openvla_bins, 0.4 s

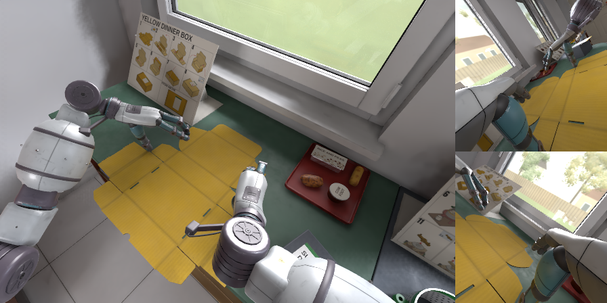R 58 119 601, 9 29 95, 32 -91 25, 119, tips 21 -14 152, 30 130 154, 6 130 154. L -204 -34 712, 37 58 73, -93 28 25, 119, tips 22 12 152, 30 -130 154, 6 -130 154. Base. Camera 1347, 6 -65 -76

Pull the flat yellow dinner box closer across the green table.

92 124 128 128 128 128 255 128 128 128 128 128 128 128 128 128 92 125 129 128 128 128 255 128 130 127 128 128 128 128 128 128 128 128 128
